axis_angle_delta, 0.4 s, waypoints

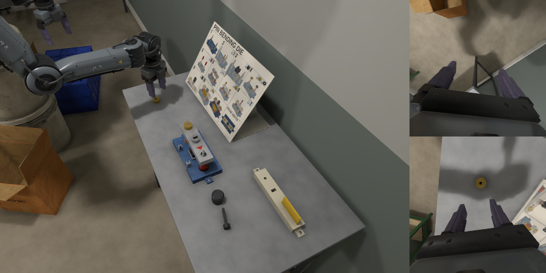R 483 -180 93, 0 -1 -100, 91 42 -1, 54. L 220 220 213, 0 0 -100, 84 54 0, 94. Base. Camera 215 -1030 818, 32 56 -76, 86 -51 -1

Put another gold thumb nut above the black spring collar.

right position: -0.1 3.8 -5.2; rotation: 0.62 -0.34 -0.70 0.7
left position: 0.0 0.0 0.0; rotation: -0.60 0.15 0.78 0.1
base: 0.0 0.0 0.0
